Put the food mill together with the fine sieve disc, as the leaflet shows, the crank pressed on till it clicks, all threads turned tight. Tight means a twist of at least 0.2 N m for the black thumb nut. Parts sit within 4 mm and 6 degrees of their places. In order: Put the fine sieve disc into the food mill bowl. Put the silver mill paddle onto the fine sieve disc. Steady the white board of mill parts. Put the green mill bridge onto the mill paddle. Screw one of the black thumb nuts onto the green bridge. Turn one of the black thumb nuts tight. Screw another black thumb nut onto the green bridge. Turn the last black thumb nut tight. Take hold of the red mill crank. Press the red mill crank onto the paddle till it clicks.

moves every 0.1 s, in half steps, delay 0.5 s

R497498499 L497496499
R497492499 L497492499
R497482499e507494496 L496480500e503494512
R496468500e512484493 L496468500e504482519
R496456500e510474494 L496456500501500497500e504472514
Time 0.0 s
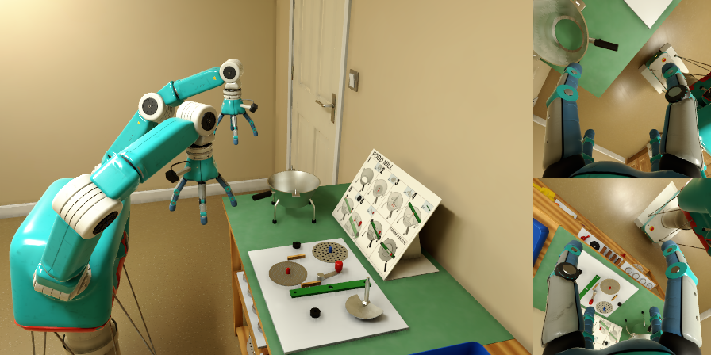C525 R464621470499600500485500599126t500427623i572500623m500572623r428500623e419594419 L474618588500600500516500401126t500573623i573500623m500427623r427500623e409595594

R495448499e509470499 L496448498e511476498
R497444499499500498500e506468503 L497442499e510470473
R500450500e504466502 L500450500e504464472
R497458499e503464498 L497456499500500500500e498462485
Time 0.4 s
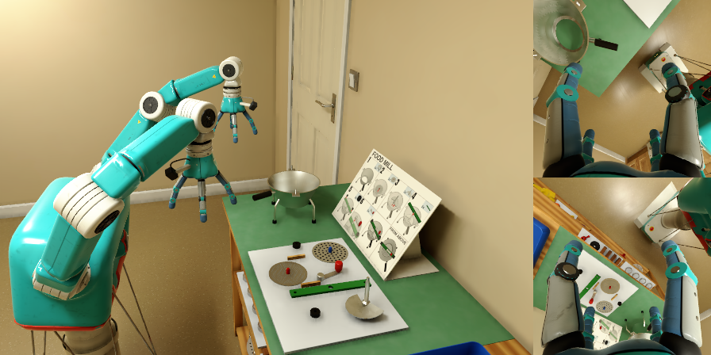C525 R464618470499600500485500599126t500427623i572500623m500572623r428500623e420593419 L474615588500600500515500401126t500573623i573500623m500427623r427500623e409595594

R497456499e503464501 L498456501e499462487
R498456501e503464501 L500456500e500462484
R498456501e504464502 L499454498e501462481
R498454501e504464502 L497454499e500460484
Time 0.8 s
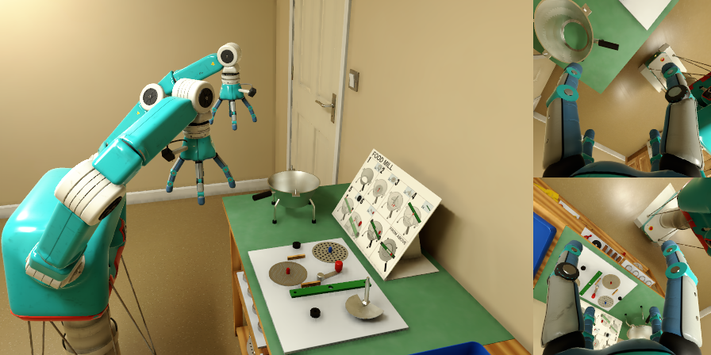C525 R464607470500600500485500599126t500427623i572500623m500572623r428500623e422586419 L473604588501600500516500401126t500573623i573500623m500427623r427500623e411589593

R500452500e504464502 L496448500e495458491
R500454500501500502500e505464501 L493442500499500498500e491454496
R500456500e505466501 L490440499e489452497
R500462500e507468496 L490450499502500499500e490454499
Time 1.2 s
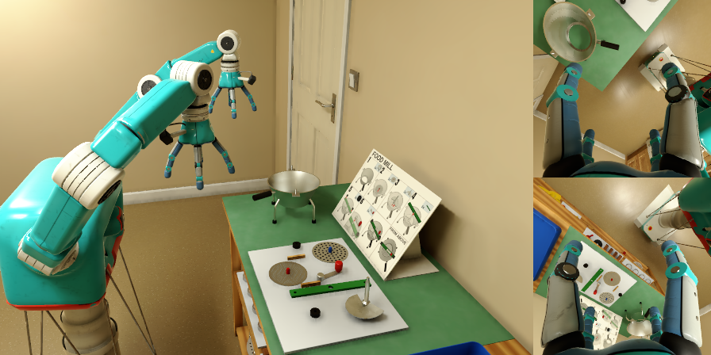C525 R463598469500600500485500599126t500427623i572500623m500572623r428500623e422578420 L473594587501600500516500401126t500573623i573500623m500427623r427500623e411580589

R500476500e506476494 L493464500e488458503
R500490500e504490495 L496482498e492476502
hold
hold
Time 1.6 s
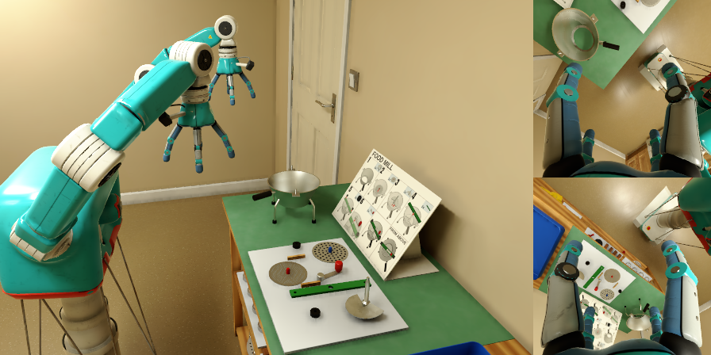C525 R464588470499600500485500599126t500427623i572500623m500572623r428500623e424570420 L472583587502600500515500401126t500573623i573500623m500427623r427500623e410570587

hold
hold
hold
R497496499 B500500496
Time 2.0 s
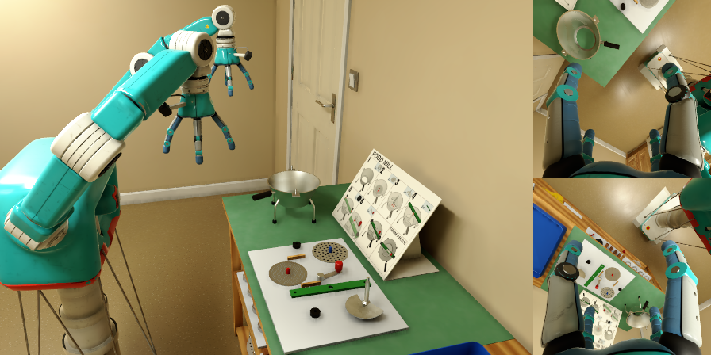C525 R464584470499600500485500599126t500427623i572500623m500572623r428500623e425565420 L471578587502600501515500401126t500573623i573500623m500427623r427500623e408562587

B500500488
B500500477
L495494480495508499500 B500499466
R496496498 L497494474 B500498458
